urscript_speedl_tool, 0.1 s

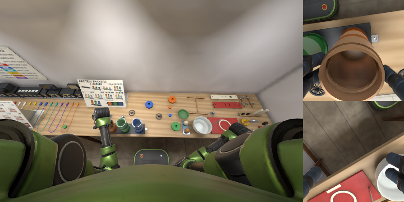R 519 755 93, 0 100 0, -88 0 48, 88, tips 0 -53 145, 12 52 147, -12 52 147. L -369 794 262, 1 100 -1, -97 1 25, 70, tips 0 43 145, 12 -44 147, -12 -44 147. Base. Camera 968, 0 86 51, 100 0 0

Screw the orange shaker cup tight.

speedl(in_tool([0.000, 0.000, 0.000, 0.00, 0.00, 0.00]), a=5) # right
rq_move(76) # right
set_thumb([0.000, 0.000, 0.000]) # right
set_index([0.000, 0.000, 0.000]) # right
set_middle([0.000, 0.000, 0.000]) # right
speedl(in_tool([0.003, -0.002, 0.001, 0.00, 0.02, 0.54]), a=5) # left
rq_move(143) # left
set_thumb([0.000, 0.000, 0.000]) # left
set_index([0.000, 0.000, 0.000]) # left
set_middle([0.000, 0.000, 0.000]) # left
set_base([0.000, 0.000, 0.00])
